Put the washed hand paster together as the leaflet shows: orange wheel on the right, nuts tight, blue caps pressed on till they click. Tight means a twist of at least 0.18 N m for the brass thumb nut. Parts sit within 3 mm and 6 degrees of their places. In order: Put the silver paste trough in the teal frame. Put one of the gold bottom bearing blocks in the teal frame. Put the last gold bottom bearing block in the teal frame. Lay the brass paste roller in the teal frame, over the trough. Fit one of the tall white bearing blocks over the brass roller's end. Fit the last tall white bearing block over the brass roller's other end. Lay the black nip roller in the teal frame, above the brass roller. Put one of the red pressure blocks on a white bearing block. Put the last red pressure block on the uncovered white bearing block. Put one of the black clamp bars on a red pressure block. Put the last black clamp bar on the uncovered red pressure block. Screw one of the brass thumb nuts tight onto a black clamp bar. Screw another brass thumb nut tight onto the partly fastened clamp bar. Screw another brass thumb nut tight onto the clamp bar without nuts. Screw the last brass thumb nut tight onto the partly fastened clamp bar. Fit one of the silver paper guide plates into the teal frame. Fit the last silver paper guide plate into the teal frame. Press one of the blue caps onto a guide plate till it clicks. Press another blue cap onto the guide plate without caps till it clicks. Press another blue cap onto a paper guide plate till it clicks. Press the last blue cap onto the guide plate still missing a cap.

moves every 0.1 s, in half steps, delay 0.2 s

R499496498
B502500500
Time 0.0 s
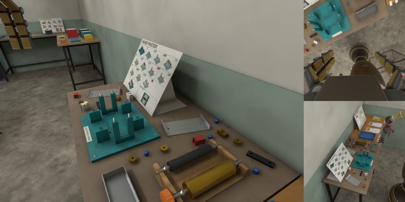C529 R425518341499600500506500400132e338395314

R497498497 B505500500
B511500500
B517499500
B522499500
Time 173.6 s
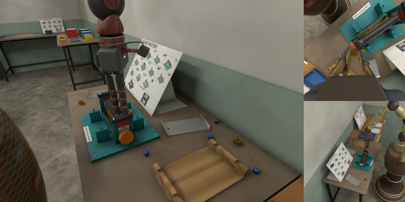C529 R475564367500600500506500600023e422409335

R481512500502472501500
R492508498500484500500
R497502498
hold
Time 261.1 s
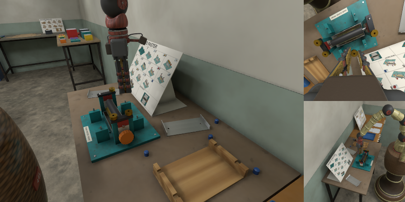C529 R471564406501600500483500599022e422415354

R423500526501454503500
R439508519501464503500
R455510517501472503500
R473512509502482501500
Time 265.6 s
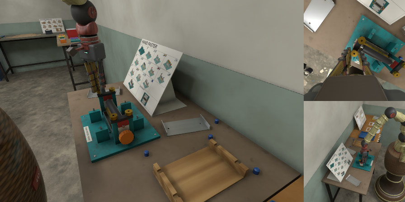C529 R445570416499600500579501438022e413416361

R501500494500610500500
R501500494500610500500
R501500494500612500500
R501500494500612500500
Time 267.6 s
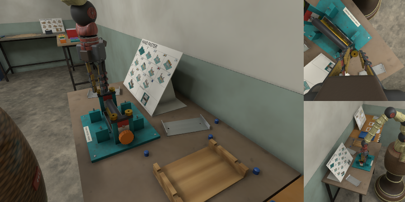C529 R445570415500600500404499528032e412416361

R499496497501392498500
R500496496501390498500
R499496494500390500500
R499496497500390500500
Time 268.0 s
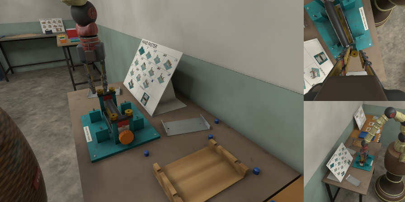C529 R445570415500600500403500475032e412416361

R501496498501390498500
R501498498501390498500
R499498497498390499500
R499496497498390499500
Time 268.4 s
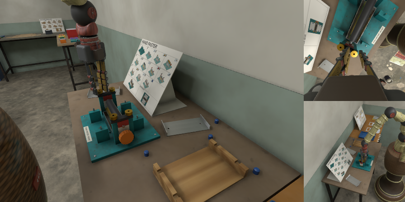C529 R445570415499600501452500412032e412416361

R500496500501392498500
R500496500501392498500
R498496499500390500500
R498496499500390500500
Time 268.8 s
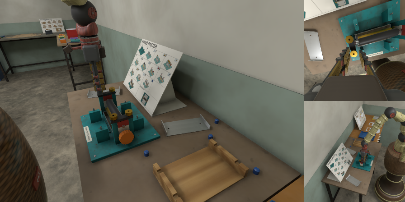C529 R445570415500600500532500405032e412416361

R498498499500390500500
R498498499501390498500
R498496499501390498500
R498496499501392498500
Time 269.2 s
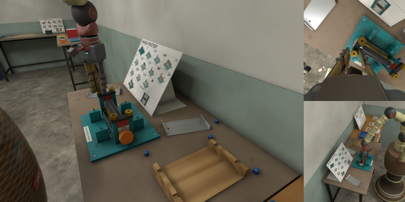C529 R445570416499600500591501459032e413416361

R498496499501392498500
R498496499498390499500
R497496498498390499500
R497496498501390498500
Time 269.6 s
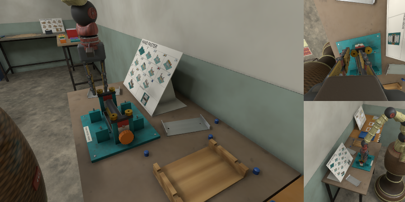C529 R445570416499600501592500539032e412416361

R498498496501390498500
R498496496500392500500
R498496496500392500500
R499496497501390498500
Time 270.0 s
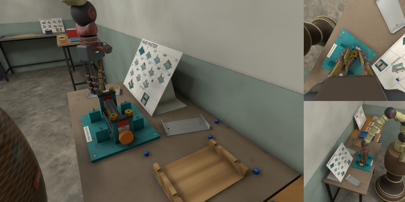C529 R445570416500600500534500594032e412416361

R498498496501390498500
R498496496500398500500
R499496497500436500500
hold
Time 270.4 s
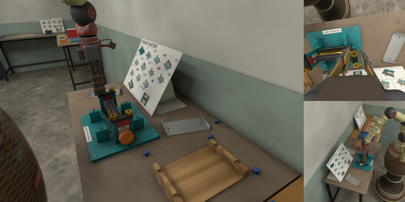C529 R445570416500600500454500589032e412416361

hold
R498496496500500500481
hold
hold
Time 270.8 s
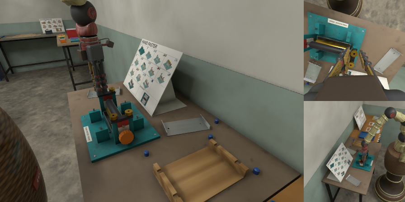C529 R445570416499600500431499572032e412416361

hold
hold
hold
hold
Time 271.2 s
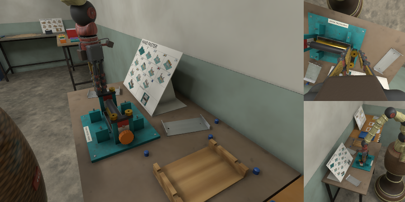C529 R445570415499600500431500572024e412416361

hold
R498496499500508500500
R498498499502546501500
R497498501502586501500
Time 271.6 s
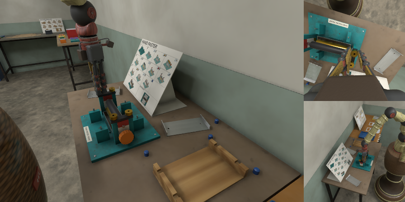C529 R445570415500600500431500572023e412416361

R499498502500606500500
R500496500500610500500
R500496500502610501500
R500496500502610501500
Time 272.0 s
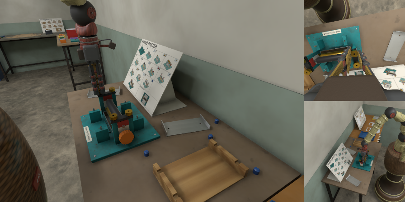C529 R444570416500600500477500597023e412416361

R501496498502610501500
R501496498502610501500
R501496498502610501500
R501496498500610500500
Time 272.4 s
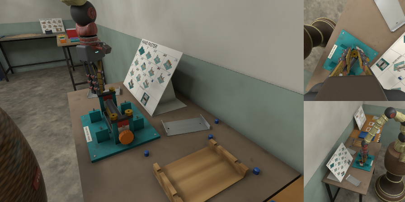C529 R445570416500600500556500583023e412416361

R502496497500610500500
R502496497502610501500
R502496497502610501500
R500498496500610500500
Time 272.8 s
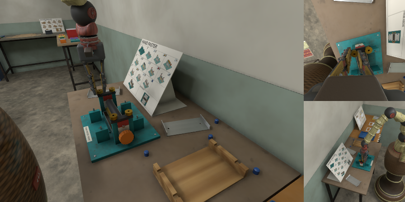C529 R445570416500600500599500515022e412416361

R500496496499610502500
R500496496501610503500
R499496494502608501500
R499496494500608500500
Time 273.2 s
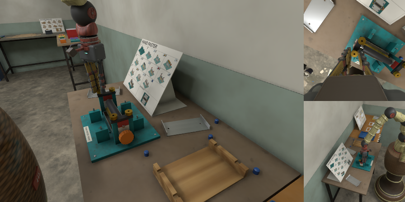C529 R445570416500600500578500437022e412416361

R499498494500610500500
R497498493502610501500
R497496493502610501500
R496496495501610503500
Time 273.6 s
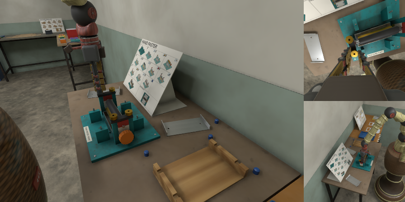C529 R445571416500600500508500400022e412416361

R496496495501610503500
R496496495500610500500
R495496497500608500500
R495496497501608503500
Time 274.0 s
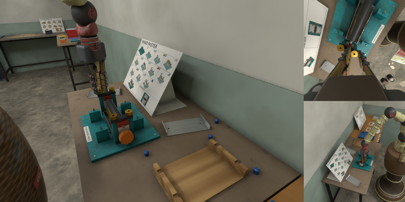C529 R445571415499600501432500427022e412416361

R497496498501610503500
R496496500500602500510
R496496500500564500509
R497496498501524503500
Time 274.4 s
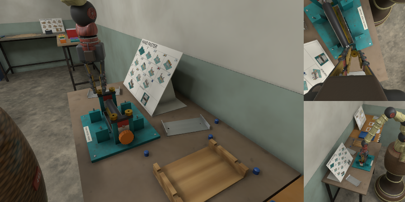C529 R445571415500600501400500500022e412416361

hold
hold
R501498498
hold
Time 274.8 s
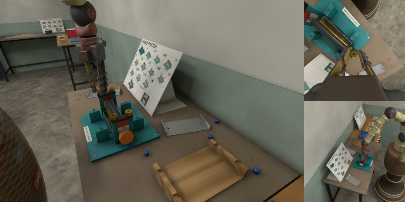C529 R444570415499600500404499529032e412416361

hold
hold
R498496496501454498500
R499496497501408498500
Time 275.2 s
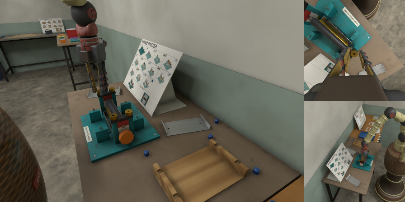C529 R445571416499600500404499528032e413416361

R500496496499392497500
R500496496498392499500
R499496497500390500500
R501496498500390500500
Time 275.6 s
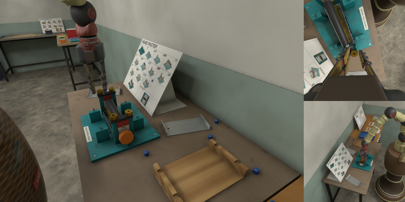C529 R445571415500600500403500475032e412416361

R501498498501390498500
R501498498501390498500
R499496497500390500500
R499496497500390500500
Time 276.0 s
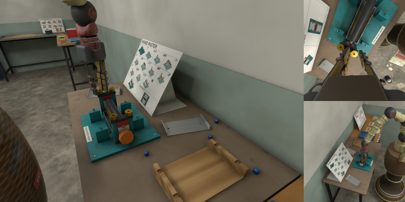C529 R445571415500600500452500412032e412416361

R501496498500392500500
R501496498501392498500
R500496500501390498500
R498498499499390497500
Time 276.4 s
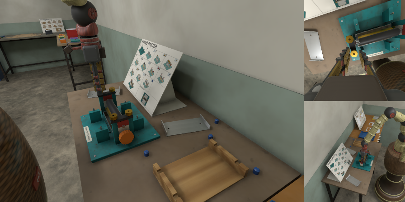C529 R445571415499600500532501405032e413416361

R498498499499390497500
R498496499500390500500
R498496499500390500500
R498496499501392498500
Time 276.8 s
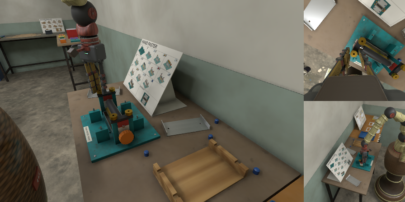C529 R445571416500600500591500459032e413416361

R498498499501392498500
R499496497500390500500
R499496497500390500500
R498496499501390498500
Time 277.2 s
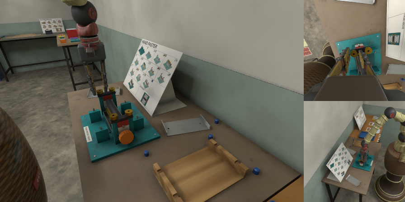C529 R445571416500600501592500539032e413416361

R497498498501390498500
R496496495501390498500
R498496496501392498500
R499496497501392498500
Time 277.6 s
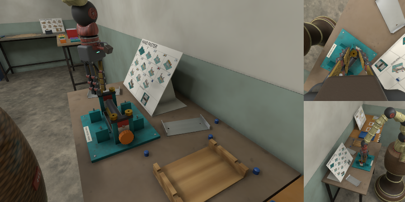C529 R445571416499600500534500594032e413416362

R499496497501390498500
R499496497498398499500
R498496496498436499500
hold
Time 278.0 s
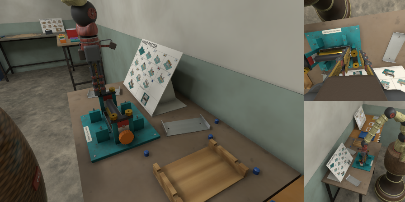C529 R445571416499600501454499589032e412416361

hold
R499496497502500501481
hold
hold
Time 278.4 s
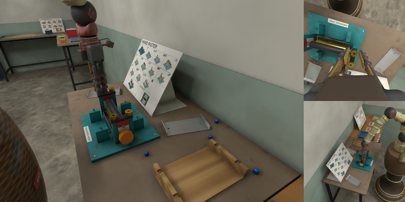C529 R445571416500600500431500572032e412416361

hold
hold
hold
hold
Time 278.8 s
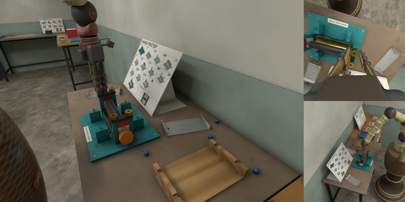C529 R445571416499600500431499572025e412416361

hold
hold
hold
R499498497500508500500
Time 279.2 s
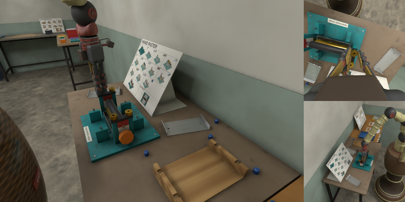C529 R445571416499600500431499572023e412416361

R499498497500546500500
R499498497500586500500
R501498498500606500500
R500498500500610500500
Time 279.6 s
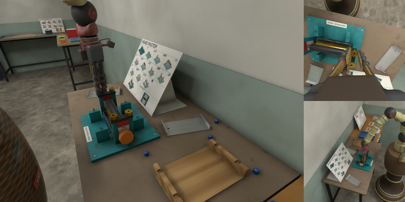C529 R445571416499600501442499581022e412416361

R500498500500610500500
R500498500499610502500
R500498500501610503500
R501498498502610501500
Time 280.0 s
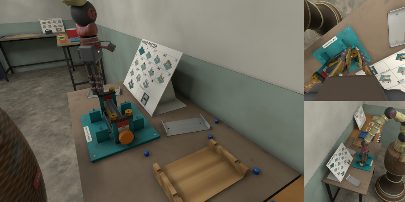C529 R445571416500600500519500598022e412416361

R503498499500610500500
R503498499500610500500
R503498499502610501500
R503498499502610501500
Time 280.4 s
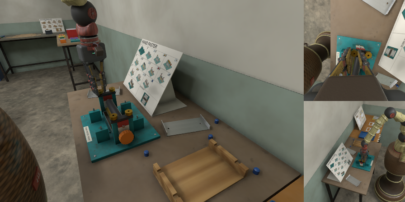C529 R445571416500600500585500553022e413416362

R503498499502610501500
R503498499502608501500
R503498499502608501500
R503498499502610501500
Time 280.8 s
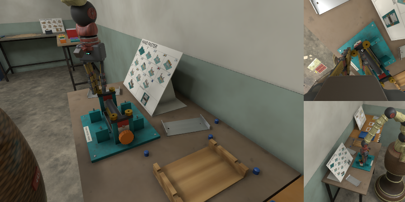C529 R445571415500600500597500474022e413416361

R504498498502610501500
R504498498502610501500
R504498498502610501500
R502498497502610501500
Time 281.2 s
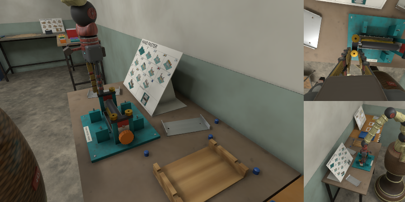C529 R445571415500600500547500412022e413416362

R502498497501610498500
R502498497501610498500
R502498497500610500500
R502498497500610500500
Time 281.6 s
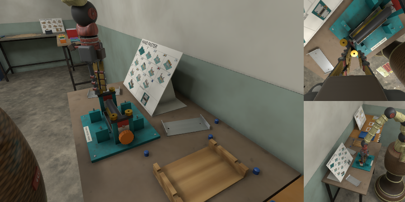C529 R445571415499600500467500406022e413416361

R502498497500610500500
R500498496500610500500
R500498496500610500500
R500498496500602500510
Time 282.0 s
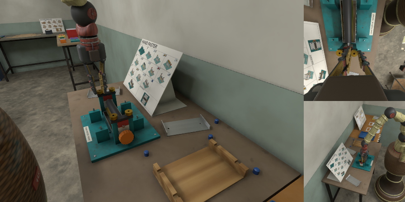C529 R445571416499600501408499460022e413416361

R500498496500564500509
hold
hold
R500496496500500500500
